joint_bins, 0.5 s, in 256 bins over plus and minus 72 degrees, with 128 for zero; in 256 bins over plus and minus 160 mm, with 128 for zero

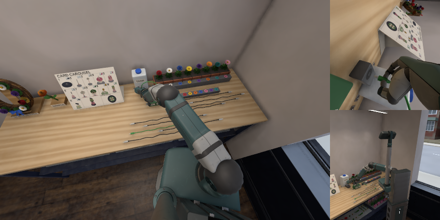R joints -43 77 69 -30 -66, 641 509 84, 83 2 -56, 0 100 4, 2, tips 18 34 106, 19 57 108, 6 45 63. Torso joints 775. Base. Head 11 60. Camera 6 186 890, 49 10 -86, 19 -98 0

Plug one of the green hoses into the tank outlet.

127 133 126 119 123 1 128 129 127 129 127 127 128 128 128 128 128 128 128 128 128
